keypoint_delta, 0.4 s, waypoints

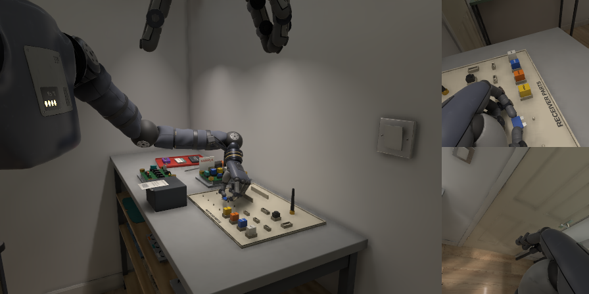R -9 -39 304, 0 100 0, 100 0 6, 96, tips 15 -12 123, 21 106 124, 4 106 125, -13 107 122, -28 104 102. L 16 384 927, -36 91 -22, -53 0 85, 7, tips 18 -31 106, 18 -61 107, 7 -45 65, -10 -42 58, -21 -41 53. Base. Camera 414, 0 21 98, 100 0 0

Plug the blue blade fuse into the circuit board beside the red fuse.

R500500500 L492470427590524548584524555t500499499i500503498m500500500r500500500l500500500 B500500500
